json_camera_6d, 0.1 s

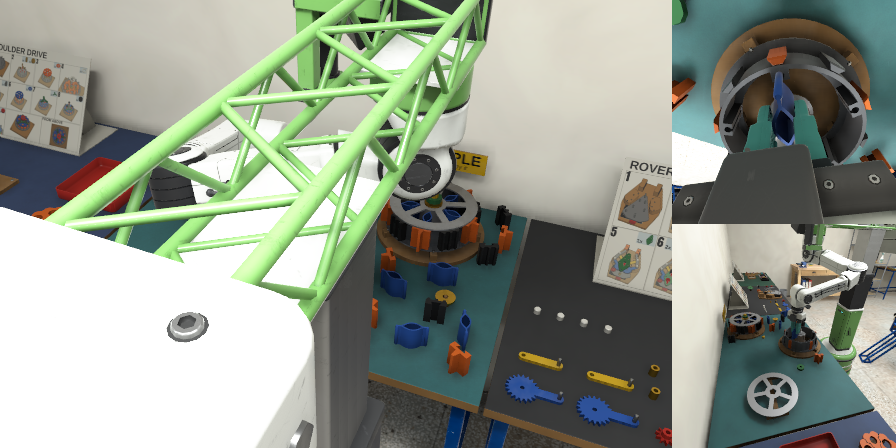R -141 -1 1402, -1 80 61, 97 -14 20, 22. Base. Camera 984, 0 -80 -60
{"arm": {"position": [-0.141, -0.001, 1.402], "rotation": [-0.245, -0.588, 0.770, 0.969, -0.142, 0.200], "gripper": 0.022}, "base": [0.000, 0.000, 0.000]}

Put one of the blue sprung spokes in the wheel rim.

{"arm": {"position": [-0.140, -0.001, 1.402], "rotation": [-0.245, -0.586, 0.772, 0.970, -0.146, 0.196], "gripper": 0.010}, "base": [0.000, 0.000, 0.000]}
